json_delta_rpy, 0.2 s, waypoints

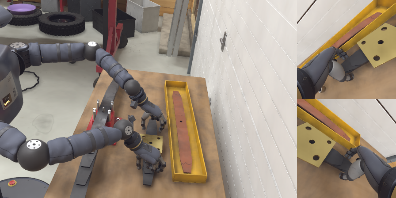R 721 -114 27, 2 3 -100, 100 3 2, 60, tips 15 9 125, 24 85 126, 7 84 125, -10 40 66, -21 40 59. L 710 144 26, 1 -3 -100, -100 -4 -1, 60, tips 15 -9 125, 24 -84 126, 7 -85 126, -10 -40 66, -21 -39 60. Base. Camera 731 -982 892, -4 85 -53, 99 10 8

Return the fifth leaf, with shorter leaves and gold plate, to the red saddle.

{"right": {"position": {"x": -1.7, "y": -0.7, "z": -0.2}, "grip": 0.55, "thumb": {"thumb_x": 0.0, "thumb_y": 3.3, "thumb_z": 0.0}, "index": {"index_x": 0.0, "index_y": -3.3, "index_z": 0.0}, "middle": {"middle_x": 0.0, "middle_y": -5.0, "middle_z": 0.0}, "ring": {"ring_x": 0.0, "ring_y": -0.4, "ring_z": -0.7}, "little": {"little_x": 0.3, "little_y": 0.0, "little_z": 0.1}}, "left": {"position": {"x": -0.7, "y": 0.4, "z": 0.8}, "grip": 0.54, "thumb": {"thumb_x": 0.0, "thumb_y": -3.4, "thumb_z": 0.0}, "index": {"index_x": 0.0, "index_y": 3.3, "index_z": 0.0}, "middle": {"middle_x": 0.0, "middle_y": 6.0, "middle_z": 0.0}, "ring": {"ring_x": 0.0, "ring_y": 0.0, "ring_z": 0.1}, "little": {"little_x": -0.5, "little_y": -0.1, "little_z": -0.6}}, "base": {"forward": 0.1, "left": 0.0, "turn_left": 0.0}}
